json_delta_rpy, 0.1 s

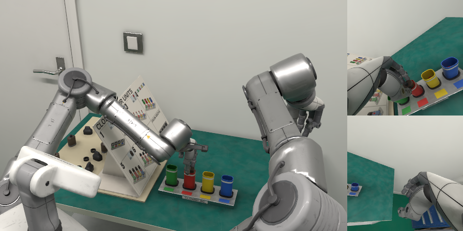R 623 -249 411, 0 0 -100, 100 0 0, 39, tips 14 23 134, 25 78 135, 6 78 135, -11 43 72. L 649 120 105, 1 -1 -100, -87 -49 -1, 19, tips 16 -33 134, 26 -68 135, 6 -67 134, -11 -46 60. Base. Camera -204 -595 959, 64 59 -50, 68 -73 0

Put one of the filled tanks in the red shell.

{"left": {"position": {"x": -0.2, "y": 2.5, "z": 2.6}, "grip": 0.22, "thumb": {"thumb_x": -0.5, "thumb_y": 2.7, "thumb_z": 0.4}, "index": {"index_x": 0.0, "index_y": -2.4, "index_z": -0.1}, "middle": {"middle_x": 0.0, "middle_y": -2.7, "middle_z": 0.3}}}
